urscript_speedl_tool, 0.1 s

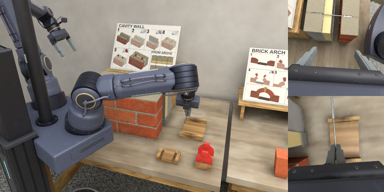R 218 656 1115, 11 95 31, 94 0 -34, 3. L -424 373 1328, 48 86 -17, -34 0 -94, 101. Base. Camera 766, -1 44 90, 100 2 0

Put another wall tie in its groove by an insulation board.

speedl(in_tool([0.068, -0.032, -0.217, 0.00, 0.00, 0.00]), a=5) # right
rq_move(255) # right
speedl(in_tool([0.000, 0.000, 0.000, 0.00, 0.00, 0.00]), a=5) # left
rq_move(22) # left
set_base([0.000, 0.000, 0.00])
